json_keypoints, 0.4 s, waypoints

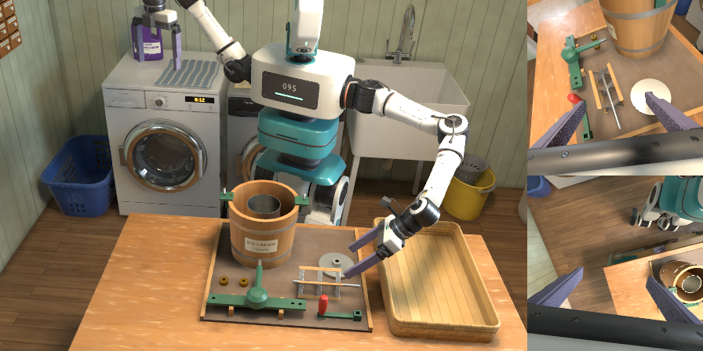R 343 -375 531, 0 0 -100, 0 100 0, 128. L 490 371 129, 20 -62 -76, -97 -20 -10, 121. Base. Camera 1623 601 1139, -76 -35 -55, -44 90 4
{"right": {"points": [343.5, -374.9, 650.6, 343.4, -448.8, 530.5, 343.4, -300.8, 530.6]}, "left": {"points": [465.7, 444.6, 220.7, 421.7, 356.5, 122.5, 558.8, 384.8, 136.3]}, "base": [0.0, 0.0, 0.000]}

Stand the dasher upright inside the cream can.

{"right": {"points": [343.4, -374.9, 650.5, 343.3, -448.9, 530.5, 343.3, -300.9, 530.5]}, "left": {"points": [462.3, 479.1, 188.2, 431.1, 373.7, 102.9, 560.6, 428.8, 103.5]}}
